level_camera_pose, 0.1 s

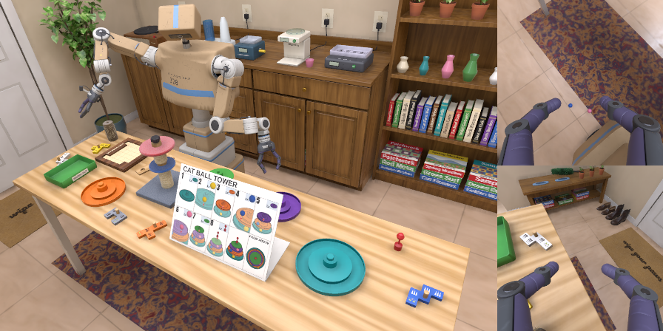R -1008 826 1779, -67 65 -35, -46 0 89, 59, tips 0 -38 146, 0 38 146. L 28 1074 1473, 15 90 -40, -94 0 -34, 53, tips 0 35 146, 0 -35 147. Base. Camera 1754, -5 58 81, 100 8 0
R248706695433565465454500589059t500500500i500500500 L507769618515590460406500466053t500500500i500500500 B500500500

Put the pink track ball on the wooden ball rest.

R248706695433565465454500589060 L504775621514592464406501467054
